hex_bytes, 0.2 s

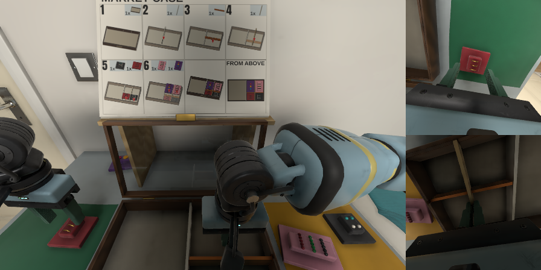R 55 368 156, 0 100 0, -100 0 -1, 5. L -322 345 190, -1 100 0, -100 -1 5, 60. Base. Head 0 32. Camera 414, 0 53 85, 100 0 0

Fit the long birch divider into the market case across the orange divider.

8007FF826800800800FFF80080080080080080074E800800800800800
